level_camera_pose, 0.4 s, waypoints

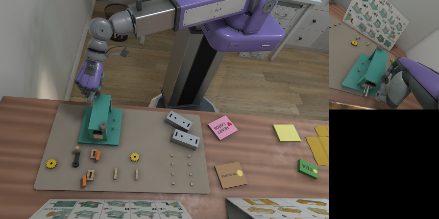R -131 654 495, 1 100 1, -23 1 -97, 4, tips 18 30 103, 18 64 105, 7 34 83, -8 30 75, -17 31 66. Base. Camera 766, 14 81 58, 98 -18 0
R467663374501600501477501403004t500500500i500500500m500500500r500500500l500500500 B500500500

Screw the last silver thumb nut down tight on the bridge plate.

R468663374501600501409501458000t500507497i501493497m500498493r500498494l501499493 B501500500
